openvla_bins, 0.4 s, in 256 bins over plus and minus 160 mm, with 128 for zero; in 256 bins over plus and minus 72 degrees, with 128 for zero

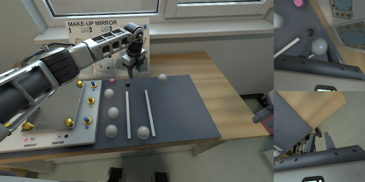R 404 96 374, 0 62 79, 93 29 -23, 30. L -13 -92 616, 0 62 79, 67 -59 46, 45. Base. Head 5 52. Camera 509, 0 -62 -79

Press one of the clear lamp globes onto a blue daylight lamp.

128 128 128 128 128 128 70 63 125 102 128 130 130 82 128 128 128 128 128
